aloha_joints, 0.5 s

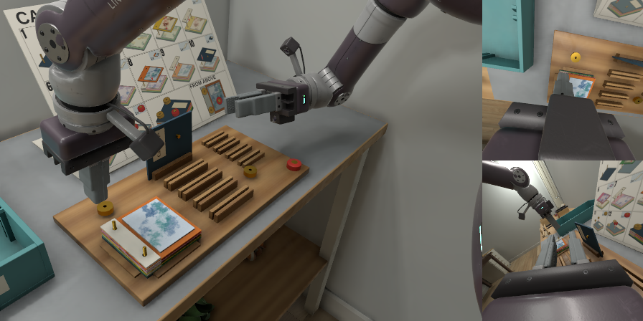R joints 10 32 68 57 -73 -85 -142, 530 -58 141, 47 88 2, 85 -44 -30, 27. L joints 1 44 20 63 2 45 -14, 601 196 99, 15 -2 -99, -20 -98 -1, 0. Torso joints 680. Base. Camera 252 455 450, 37 -72 -59, -87 -50 7
[0.024, 0.772, 0.341, 1.102, 0.035, 0.777, -0.246, 0.00, 0.179, 0.567, 1.187, 1.000, -1.273, -1.478, -2.474, 0.28, 0.680, 0.000, 0.000, 0.000]

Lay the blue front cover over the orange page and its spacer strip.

[0.024, 0.768, 0.343, 1.106, 0.036, 0.776, -0.246, 0.00, 0.196, 1.276, 0.649, 0.397, -1.578, -1.571, -2.337, 0.28, 0.681, 0.000, 0.000, 0.000]
